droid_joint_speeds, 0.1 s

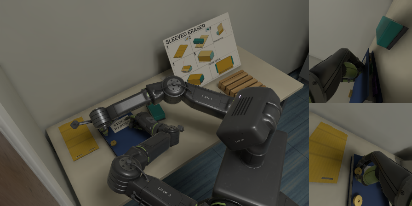R joints 103 0 -105 53 -105 95 -77, 621 -54 845, -1 1 -100, 61 -79 -1, 18, tips 13 30 124, 24 64 125, 6 62 124, -10 40 58, -21 39 53. L joints 103 -3 -112 104 -161 81 -97, 509 -130 840, 70 12 -70, -62 59 -52, 0, tips 12 -46 122, 21 -51 126, 4 -52 127, -12 -47 122, -28 -85 109. Torso joints 231. Base. Camera 60 478 1748, 34 -61 -72, -90 -42 -7

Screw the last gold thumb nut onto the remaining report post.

[0.08, 0.49, 0.06, 0.78, -0.13, -0.59, -0.61, 0.80, 0.001, -0.028, 0.000, -0.002, 0.026, 0.001, 0.000, 0.023, 0.013, 0.000, 0.000, 0.000, 0.000, 0.000, 0.000, 0.00, 0.00, 0.00, 0.00, 0.00, 0.00, 0.00, 1.00, 0.000, 0.000, 0.000, 0.000, 0.000, 0.000, 0.000, 0.000, 0.000, 0.000, 0.000, 0.000, 0.000, 0.000, 0.000, 0.000, 0.000, 0.000, 0.00]
